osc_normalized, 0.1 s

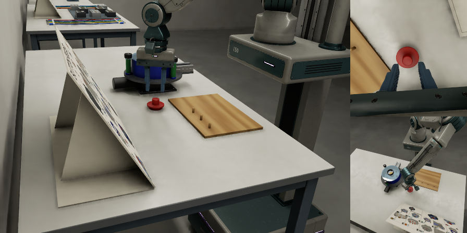R 544 59 71, 0 -1 -100, 89 -46 0, 36. Base. Camera 897 981 431, -38 -82 -42, -92 40 4

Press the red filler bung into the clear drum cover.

[-0.003, 0.000, -0.015, 0.000, 0.000, 0.038, 0.35, 0.000, 0.000, 0.000]
